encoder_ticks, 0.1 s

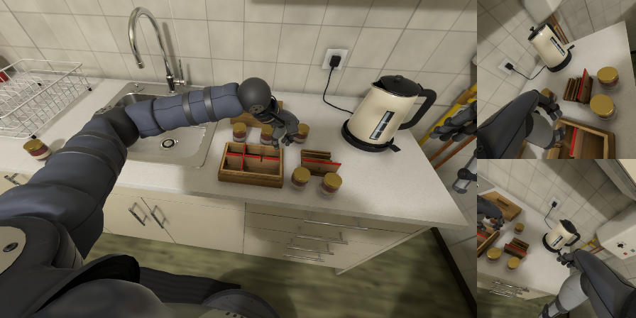R joints 98 61 -64 129 80 -99 65, 440 -221 292, 0 0 -100, 100 0 0, 96, tips 15 -12 123, 21 106 124, 4 106 125, -13 107 122, -28 104 102. L joints 72 35 -71 105 57 -69 34, 562 54 110, 2 -1 -100, -82 57 -2, 20, tips 15 -30 124, 23 -64 125, 6 -65 125, -10 -40 66, -21 -39 60. Torso joints 735. Camera 123 27 532, 61 23 -76, 35 -94 0
3169,2737,1323,3518,2958,918,2784,96,15,-12,123,21,106,124,4,106,125,-13,107,122,-28,104,102,2869,2446,1236,3240,2701,1265,2430,20,15,-30,124,23,-64,125,6,-65,125,-10,-40,66,-21,-39,60,735

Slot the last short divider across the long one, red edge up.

3168,2738,1323,3518,2958,919,2783,96,15,-12,123,21,106,124,4,106,125,-13,107,122,-28,104,102,2871,2388,1225,3233,2618,1201,2571,20,15,-29,124,23,-65,125,6,-65,125,-10,-40,65,-21,-39,60,735
